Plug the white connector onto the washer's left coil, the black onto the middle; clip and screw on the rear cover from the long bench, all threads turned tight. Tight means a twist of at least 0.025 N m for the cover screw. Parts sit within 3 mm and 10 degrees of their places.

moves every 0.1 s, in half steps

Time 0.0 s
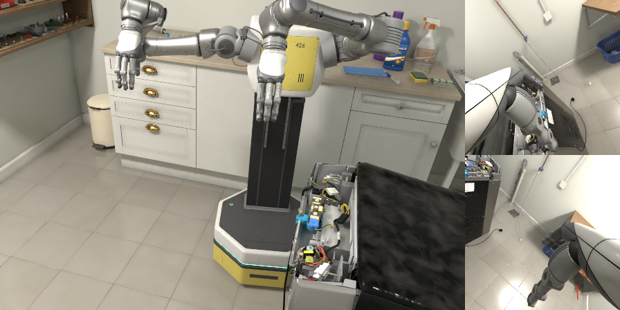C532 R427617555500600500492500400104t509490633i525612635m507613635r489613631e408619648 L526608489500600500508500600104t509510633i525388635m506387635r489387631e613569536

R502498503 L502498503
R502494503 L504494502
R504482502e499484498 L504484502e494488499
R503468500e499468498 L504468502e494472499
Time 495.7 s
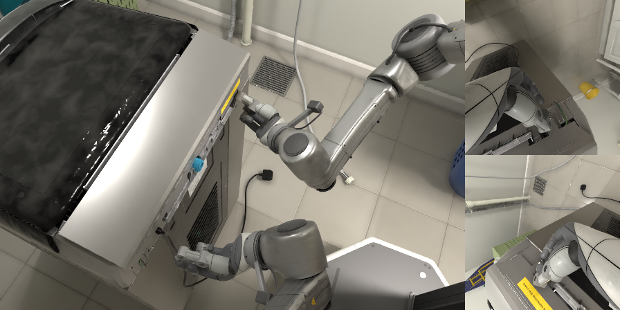C564 R508682380426491567522591536004t517536622i519565624m507547580r489543571e601649386 L478682288401502513499400508005t517465623i518434624m507453580r489456571e497605226

R499498501i500498500
Rt500504501i500495500
hold
Rt501504500i501495500
Rt501505500i501495500
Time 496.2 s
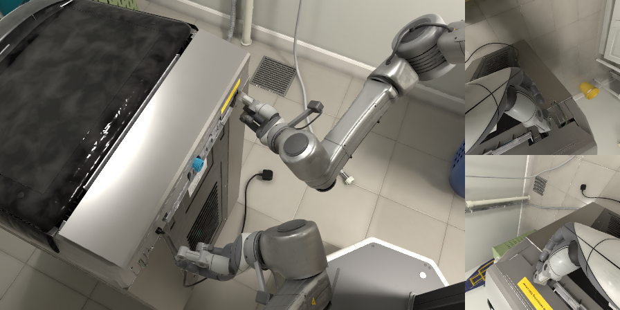C564 R508682380426491567522591536000t518540622i519561624m507547580r489543571e601649386 L478682288401502513499400508005t517465623i518434624m507453580r489456571e497605226

Ri501495500
Rt501504501i499500500
Rt501505498i501495497
Rt502518491i503483489m500500498r500500497
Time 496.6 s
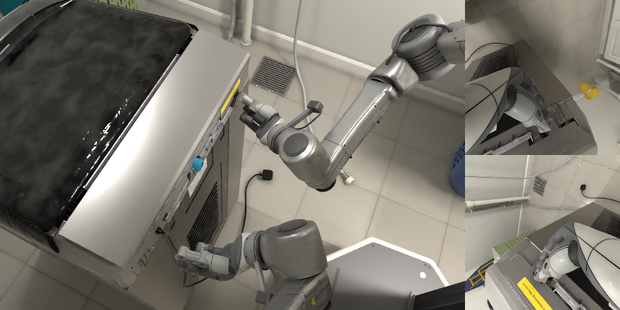C564 R508682380426491567522591536000t518543623i519559624m507547580r489543571e601649386 L478682288401502513499400508005t517465623i518434624m507453580r489456571e497605226

Rt503528483i506472479m500500496
R500498503499500501500t504532481i507469476r500500497
R500496503489500506500t504532481m500500497r500500497
R497496503477500511500t504532481m500500497r500500497
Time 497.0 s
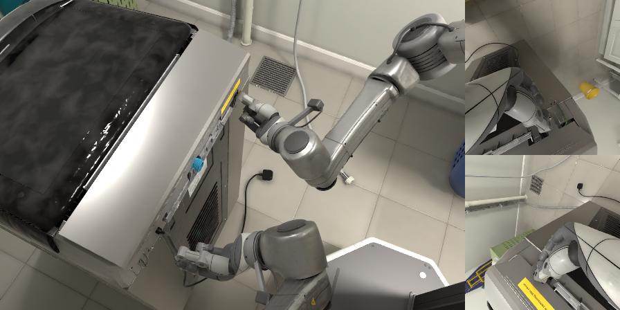C564 R507682380427493568520593531000t518543622i520560624m507547575r489543567e601649386 L478682288401502513499400508005t517465623i518434624m507453580r489456571e497605226

R497496503472500514500t504532481m500500497r500500497
R496496504470500515500t504532481m500500497r500501497
R496496504469500514500t504532481m500500497r500501497
R497496506472500514500t504532481m500500497r500501497
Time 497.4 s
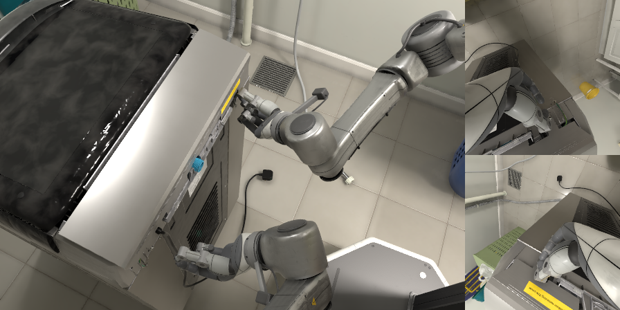C564 R507682379427501568510599510000t518543622i519559624m507547572r489544563e606649389 L478682288401502513499400508005t517465623i518434624m507453580r489456571e497605226

R497496506482500510500t504532481m500500497r500501497
Rt504532480m500501497
Rt504532481r500501499
Rt504531481r500502499
R497498506499500501500t504531481
